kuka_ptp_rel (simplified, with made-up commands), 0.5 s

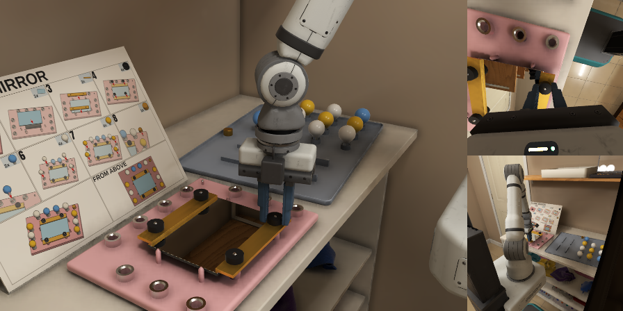R joints -36 27 126 0 27 107, 396 246 62, 0 0 -100, -94 -33 0, 25. Torso joints 510. Base. Camera 59 841 475, 52 -74 -41, -82 -58 0

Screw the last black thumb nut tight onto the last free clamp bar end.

PTP_REL {A1 -0.05, A2 0.05, A3 -0.05, A4 -0.02, A5 -0.07, A6 53.38}
GRIP(38.9)
